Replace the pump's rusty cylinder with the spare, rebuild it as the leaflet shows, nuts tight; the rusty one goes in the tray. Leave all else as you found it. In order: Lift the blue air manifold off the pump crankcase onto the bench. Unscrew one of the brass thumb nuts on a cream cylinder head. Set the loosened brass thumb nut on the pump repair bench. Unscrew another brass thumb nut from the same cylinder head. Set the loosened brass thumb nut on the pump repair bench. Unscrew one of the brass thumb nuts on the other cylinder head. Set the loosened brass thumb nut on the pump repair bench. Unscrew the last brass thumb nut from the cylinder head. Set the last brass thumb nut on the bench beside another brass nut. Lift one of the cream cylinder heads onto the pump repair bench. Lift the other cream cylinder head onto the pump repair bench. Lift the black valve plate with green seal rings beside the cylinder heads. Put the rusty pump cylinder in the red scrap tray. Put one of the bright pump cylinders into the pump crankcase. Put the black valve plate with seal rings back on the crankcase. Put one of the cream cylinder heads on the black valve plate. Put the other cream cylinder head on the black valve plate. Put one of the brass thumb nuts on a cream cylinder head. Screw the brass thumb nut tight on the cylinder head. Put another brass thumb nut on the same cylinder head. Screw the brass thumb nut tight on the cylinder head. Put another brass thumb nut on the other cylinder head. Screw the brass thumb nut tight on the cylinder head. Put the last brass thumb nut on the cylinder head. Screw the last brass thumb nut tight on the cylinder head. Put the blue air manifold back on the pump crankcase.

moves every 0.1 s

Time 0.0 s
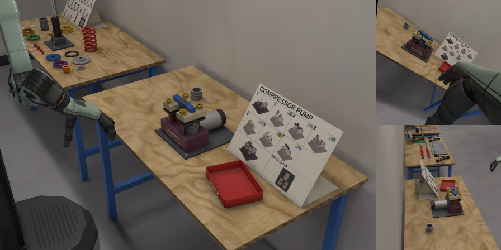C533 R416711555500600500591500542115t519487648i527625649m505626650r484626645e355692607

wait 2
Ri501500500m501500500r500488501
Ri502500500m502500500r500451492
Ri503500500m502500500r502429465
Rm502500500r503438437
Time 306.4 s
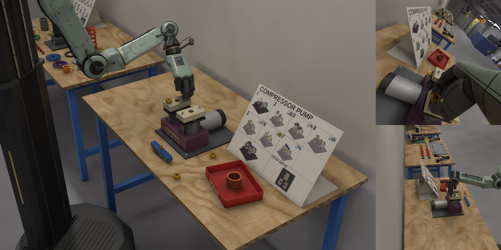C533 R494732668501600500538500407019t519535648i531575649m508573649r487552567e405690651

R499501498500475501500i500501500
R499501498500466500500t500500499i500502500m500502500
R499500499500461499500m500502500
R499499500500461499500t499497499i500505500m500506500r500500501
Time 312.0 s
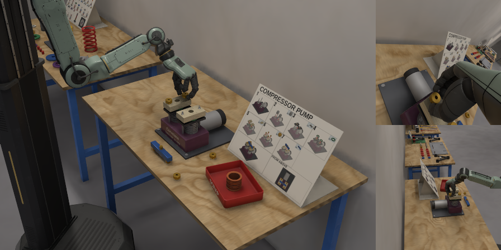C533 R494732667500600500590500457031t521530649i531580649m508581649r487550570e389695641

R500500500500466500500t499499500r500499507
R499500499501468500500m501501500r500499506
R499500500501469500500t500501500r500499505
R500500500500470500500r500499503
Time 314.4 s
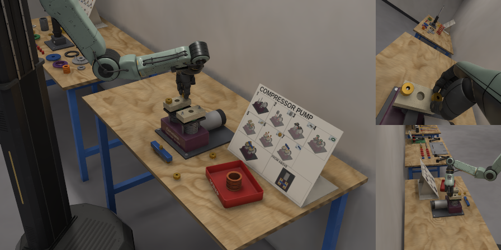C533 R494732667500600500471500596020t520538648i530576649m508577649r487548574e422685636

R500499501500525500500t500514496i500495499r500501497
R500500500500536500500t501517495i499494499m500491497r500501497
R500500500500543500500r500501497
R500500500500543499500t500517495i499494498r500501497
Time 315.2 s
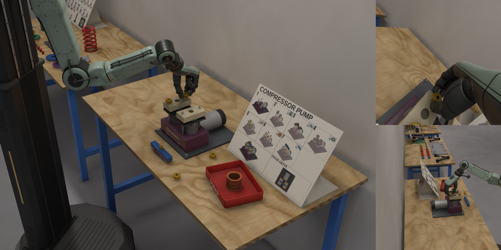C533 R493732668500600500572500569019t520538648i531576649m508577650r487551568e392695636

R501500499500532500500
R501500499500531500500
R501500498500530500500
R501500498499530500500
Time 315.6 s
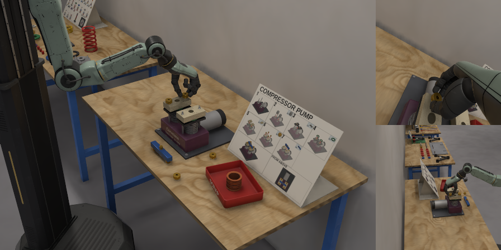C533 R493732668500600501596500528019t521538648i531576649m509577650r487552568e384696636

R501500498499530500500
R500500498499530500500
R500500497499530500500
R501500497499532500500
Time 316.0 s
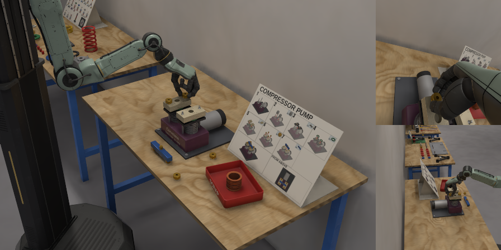C533 R494732668501600501598500483019t521538648i531576649m509576650r487552568e385696638

R500500497499534501500
R500500497499535501500
R500500497499538501500
R499500497500539501500
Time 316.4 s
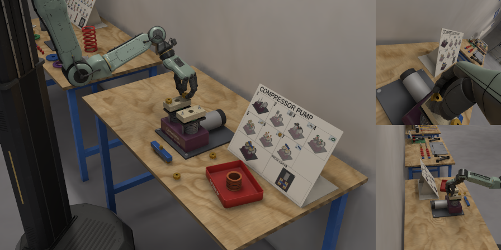C533 R494732668501600501576499434019t521537648i530575649m509576649r487552568e393694644

R499500497500537502500
R499500497499533502500t498514496i499496499m499494498
R498500497499522502500t499506498i500498499m500498499
Rt501500500i500501500m500501500
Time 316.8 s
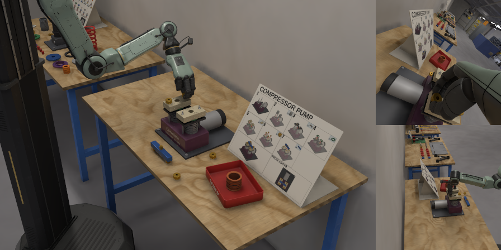C533 R494732668502600500538500408020t520536648i530575649m508576649r487552568e404691651

R498500497499491502500t501500500
R498500497499476502500t501500500i500502500m500501500
R498501498500466501500i500502500m500502500
R498501498500460501500t499499499i500503500m500503500
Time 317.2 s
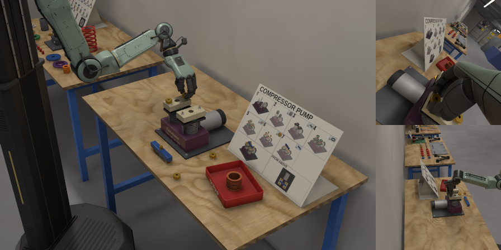C533 R494732667501600500564500423024t522533649i531576649m508577649r487552568e398693647

R498501499500460501500t498497499i500505500m500505500r500499503
R499501499500463500500t497495500i500504501r500497507
R499501500500465500500i500503501m500503500r500497508
R499501500500466500500t499498501i500502501r500498508
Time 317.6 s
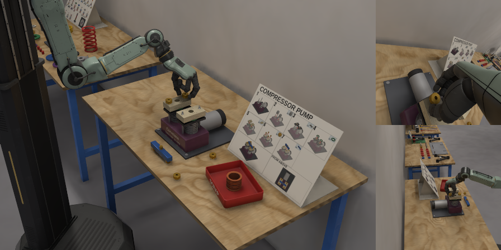C533 R494732667500600500595500469033t520529648i531581650m508582649r487549574e387695639

R499501500500468500500
R499501500501469500500t500501500r500500503
R499502499501470501500r500500502
R500501499500470500500
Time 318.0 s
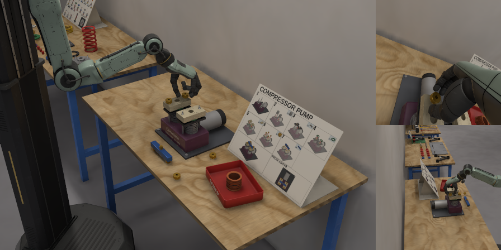C533 R494732667500600500599500516034t520529649i531582650m508582649r487549579e384696637

R500500500500469500500
R500501500500469501500
R500501500501469501500
R500500500501469500500
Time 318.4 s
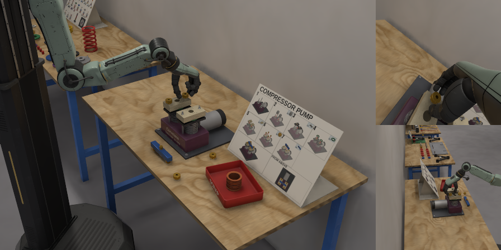C533 R494732667500600500581500559034t520530649i531582650m508582649r487549580e389695636

R500500500500467500500
R500500500500464501500
R500500500500462501500
R500500500500459501500
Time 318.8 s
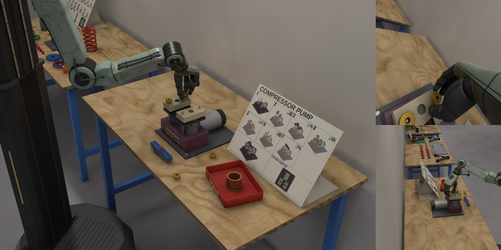C533 R494732667501600500539500592034t520530649i531582650m508582649r487549580e402693635

R500500500500456502500t500501500i500498500
R500500500500459502500t500505500i500495500m500496501
R500500500500465501500t500508500i500494500m500493501
R499499500500477501500t500505500i500494500m500490500
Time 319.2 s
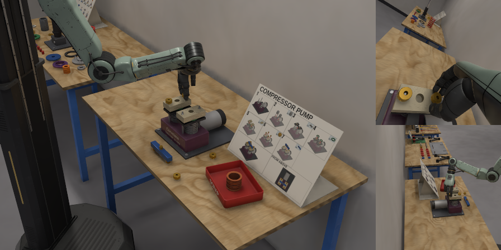C533 R494732667501600500480500598026t520534649i531578650m508579650r487549580e419686636

R499499500500491501500t500504500i500494500m500494500
R499499500500508501500i500498500m500498499
R499500499499523501500t500510497i499496498m499496497r500500498
R499500499499535500500t502517495i499494498m499492496r500500496
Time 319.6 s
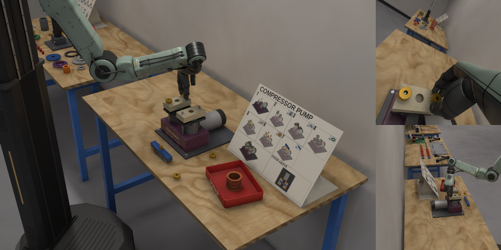C533 R494732667500600500488500599021t519536649i531575650m508577650r487549579e418687636

R499500499500542500500t503519494i499492497m499490496
R499499500501544499500i499491497m500489496r500500496
R500499500500542499500r500500497
R500499500500540499500i498491497r500500497
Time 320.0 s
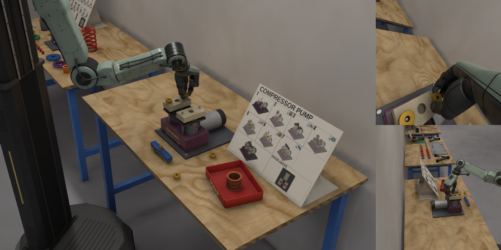C533 R494732667499600500549500587018t519538648i531574650m508576650r487549574e400693635

R500499499500537499500r500500497
R500499499500534499500
R500499499500533499500r500501497
R500499499500532499500
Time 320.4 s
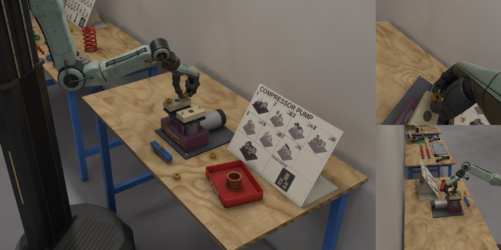C533 R494732668500600500586500550018t520538648i531575650m508576650r487549571e387695636

R500499499499531500500r500501497
R500499499499530500500
R500499499500530499500r500501498
R500499498500530499500
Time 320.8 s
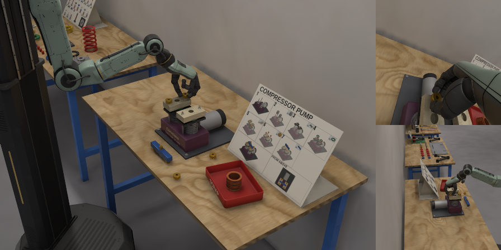C533 R494732668500600500600500506018t521538648i531575650m508575650r487550568e384696637

R500499498499530500500
R500499499499531500500
R500499498500533500500t499517494r500501500
R500499498500535501500
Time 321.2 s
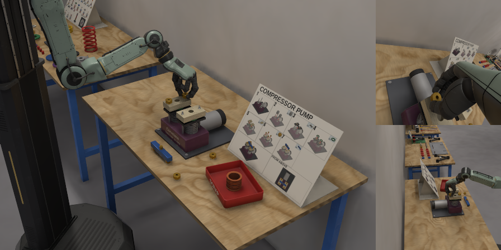C533 R494732668501600501591500459018t521538648i531575650m508574650r487551568e388695640

R500499498499537501500
R500499498499539501500
R499499498499537501500t500519494m499493497
R499499498499533501500t500516496i499493498m500494498
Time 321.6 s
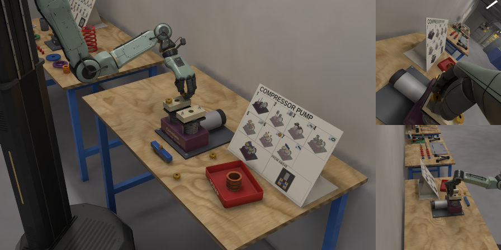C533 R494733668501600500555500416018t520537648i531574649m508574649r487552568e400692648

R499499498500523501500t500507498i500497499m500497499
R499499497500511501500t501500500i500501500m501500500
Rt501500500m500501500
R499499498500501501500t501500500i500502500
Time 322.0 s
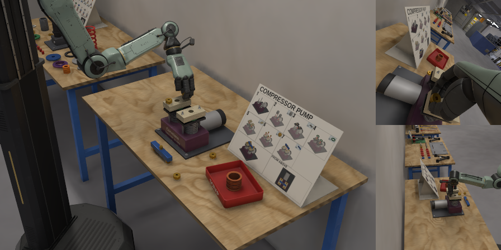C533 R494732667501600500536500407022t521534649i531575649m509574650r487552568e405690652

R499500499t500501499i500502500m500502500
Rt499500499i500503500m500503500
Rt499496499i500506500m500507500r500499502
Rt498496500r500498506
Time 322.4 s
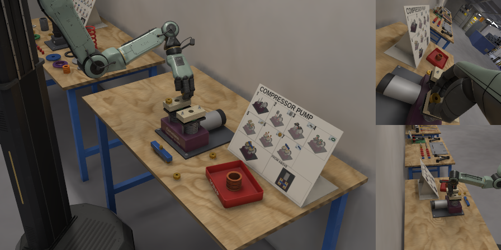C533 R494732667500600500535500406027t521532648i531578649m508578650r487551568e405690652

Rt498496500i500504500r500497508
R500500500500499500500t499499500m500502500r500498508
R500500501500489500500r500499506
R500500501500475500500r500500504
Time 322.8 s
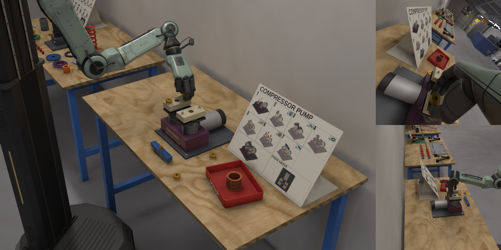C533 R494732667500600500541500409034t519529648i531582649m508583650r487548577e404691651

R500500500500466500500i500501500
R499500499500461500500
R499500499500460499500
R500500499501463499500
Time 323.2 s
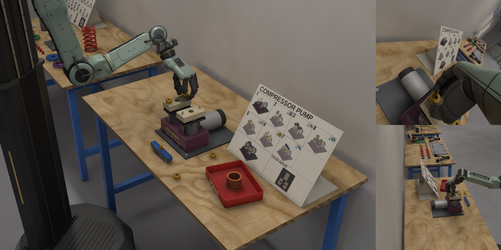C533 R494732667499600499584500445035t519529648i531583650m508583650r487549579e391695642

R500500500501465500500
R500500501501467499500
R500500500501469499500
R500499500501470499500
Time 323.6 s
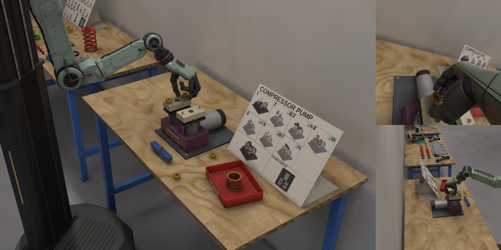C533 R494732667500600500600500493035t519529648i531583650m508583650r487549579e384696637

R500499500500470500500
R500500500500470500500
R501500500501470500500
R501500500501470500500
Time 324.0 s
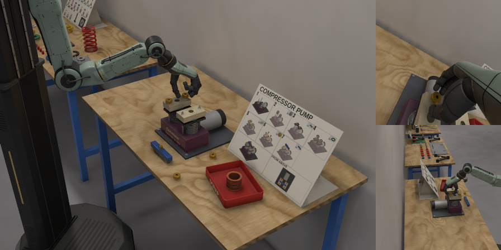C533 R493732667500600499593500538035t519529648i531583650m508583650r487549579e385696636

R500500499501470500500
R500500499501469500500
R500500500500467501500
R501500500500465501500
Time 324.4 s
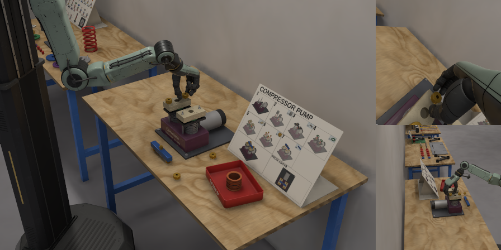C533 R493732667501600500564500577035t519529648i531583650m508583650r487549579e394694636

R501500500500463501500
R500500500500459501500
R500499499500456501500i500501500m500499500
R500499500500459501500t500503500i500497500m500496500
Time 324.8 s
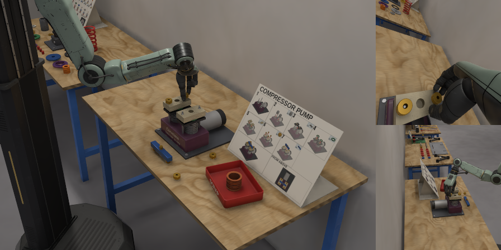C533 R494732667501600500508500600035t519529648i531583650m508583650r487549579e411690635

R500499500500465501500t500506500i500494500m500492500
R500500500500476501500t500510500i500490500
R500500500499489501500t500509500i500491500m500495500
R499499500499506501500t500502501i500496501m500501500
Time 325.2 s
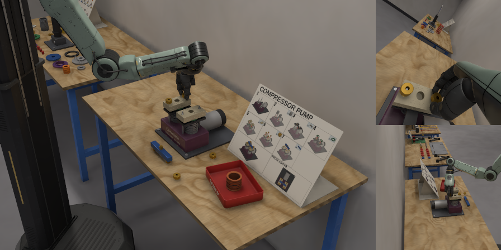C533 R494732667501600500471500596021t520536649i531575650m508576650r487549579e422685636

R499499500500522501500t500499500i499500500m500498499
R500500499500534500500t501507498i499498499m499495498r500500498
R499501499500542500500t502515495i499494497m499491496r500500496
R500500500500544500500t502518494i499491497m499489496
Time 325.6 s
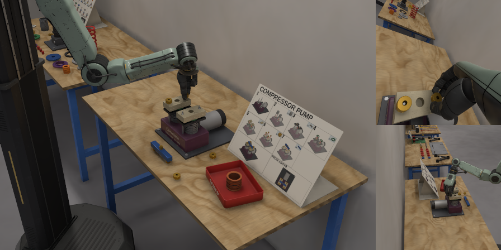C533 R494732667500600500518500598019t519537648i531575650m508576650r487549578e409691635

R500500500500542499500t502516495r500500496
R500500500500540499500t502516495i498491497m500489496r500500497
R500500499500536499500r500500497
R500500499500533499500r500501497
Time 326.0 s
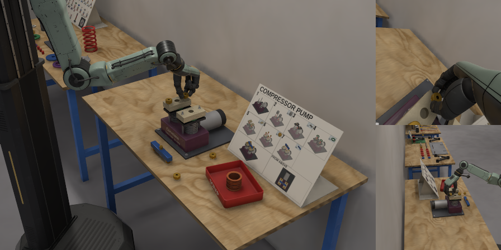C533 R494733667499600500571500571018t520538648i531574650m508575650r487549573e393695636

R500499499499533499500
R500499499499531499500t500516495m500490497r500501497
R500500499500530499500
R500500498500530500500r500501497
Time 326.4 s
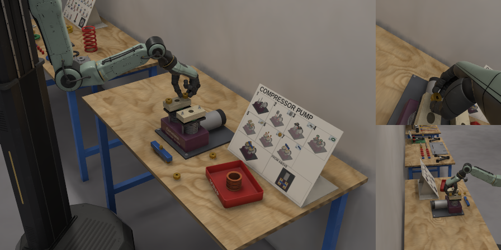C533 R494733668500600501595500530018t521538648i531574650m508575650r487550570e384696636

R500500498499530500500
R500500499499530500500
R500500498499530500500r500501499
R500500498500531500500
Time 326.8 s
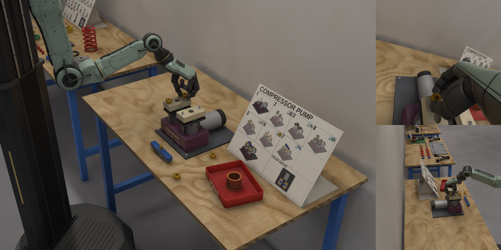C533 R494733668500600500599500484018t521538648i531574650m509575650r487551568e385696638

R500500498500533500500
R500500498499535501500
R500500498499537501500
R500500498499539501500
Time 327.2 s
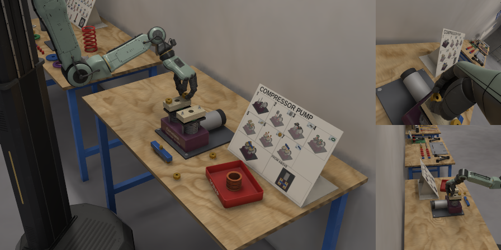C533 R494733668501600501577500437018t521537648i531574649m509574650r487551567e393694644

R499500498500537501500t498518495m499492497
R499500498500534501500t498516495i499493498m499493497
R499499498499524502500t499507498i499497499m500497499
R499499498499511502500t501500500i500501500m501500500
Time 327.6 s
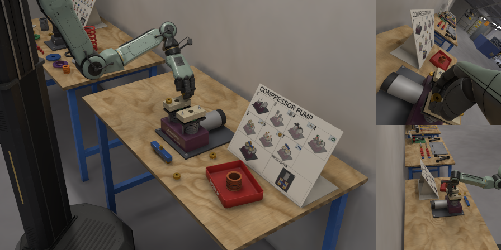C533 R494733668501600500539500408019t520536648i531573649m508574650r487551567e404691651

R498500498500494501500t501500500m501501500
R498500498500478501500t501500500i500502500m500501500
R499500498500468501500m500501500
R499500499500462501500t499499500i500502500m500502500
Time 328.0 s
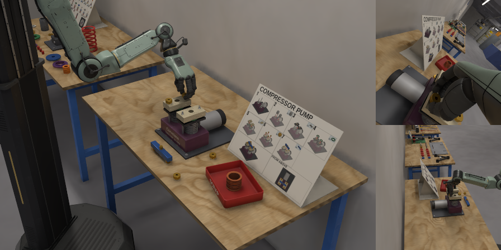C533 R494732667500600500561500421023t522533649i531575649m509575650r487551567e398693647

R499501500500461500500t499496499i500506500m500507500r500499502
R500501500500463499500t498495499i500506500m500507500r500498506
R499500500500464500500t498496500
R499500500500465500500t499499501r500499507
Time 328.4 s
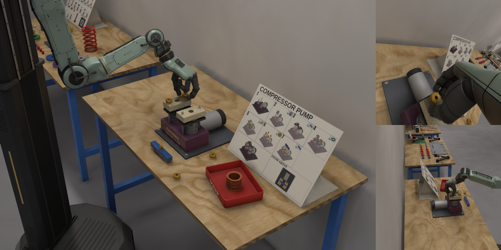C533 R494732667500600499594500466034t520529648i531582649m509582650r487550572e388695640

R500500500501468500500r500499506
R500500500501469500500t500501500r500499506
R500500500501469499500
R500501500501470499500
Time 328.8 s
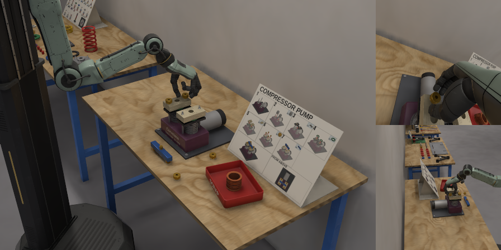C533 R494732667500600500599500513034t520530649i531582649m509583650r487548579e384696637

R500500500500470500500
R500500500500470500500
R500500500501469500500
R500500500501468501500
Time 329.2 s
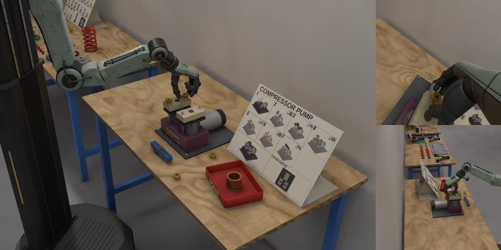C533 R493733667501600500583500556034t520530649i531582649m509583650r487548580e388695636

R501500500500467501500
R501500500500465501500
R500500500500463501500
R500500500500460501500
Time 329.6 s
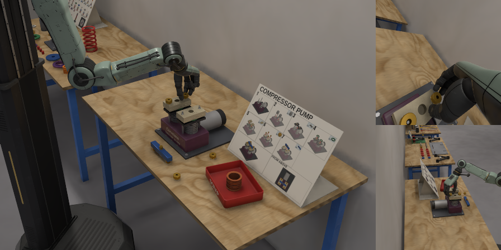C533 R493733667501600499543500590034t520530649i531582649m509583650r487548580e401693635

R500500500500457501500
R501499500501458501500t500503500i500498501m499496500
R501499500501463501500t500507500i500495501m499492500
R500499500500473501500t499510500i500491500m500494500
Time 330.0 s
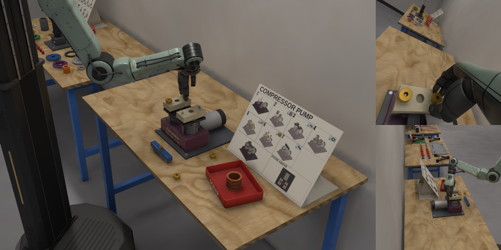C533 R494733667501600500483500599029t520532649i531580650m508579650r487548580e418687635

R499499501499486501500t499504500i500494500m500494500
R499499500499495501500i500494499m500500499
Rt501506498i499497499m500496498r500500499
Rt501514496i499495498m500493497r500500496
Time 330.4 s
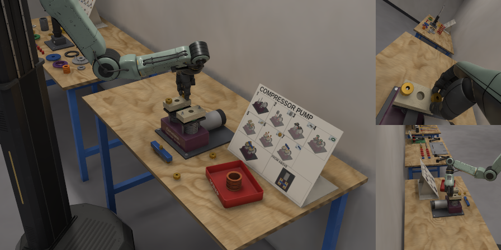C533 R494733667500600500470500596021t519536649i531574650m508577650r487548579e422685636

Rt502516495i499494498m500491497
Rt501512497i499495499m500493498r500500496
R499499500500507500500t501512497m499492498r500500497
R499499500500520500500i499495498m499492497r500500497
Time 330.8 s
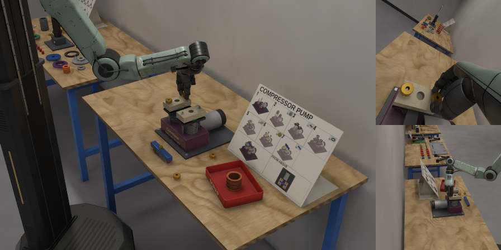C533 R494733667500600500475500597019t520537648i531574650m508576650r487548575e421685636

R499500500500532500500t502513496i499494498r500500497
R500500500500540499500t502515496i499493498m500491497r500501497
R500500500500544499500t502518494m500490496r500501497
R500500499500543499500i499492497r500501497
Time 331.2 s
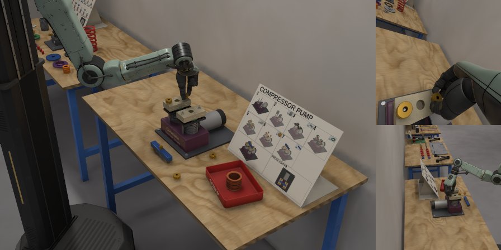C533 R494733667499600500531500595018t520537648i531574650m508575650r487549571e405692635

R500500499500540499500r500501497
R500499500500537499500t501517495
R500499499500534499500
R500499499500533499500r499502499
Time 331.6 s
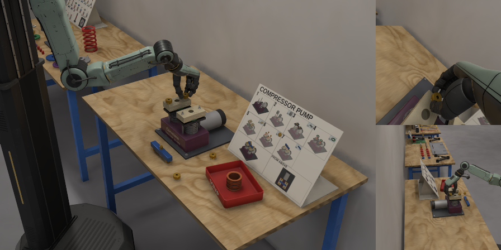C533 R494733667499600500577500563018t521538648i531574650m508575650r487550568e390695636

R500499499499532499500
R500499499499530500500
R500499499500530500500
R500499499500530499500
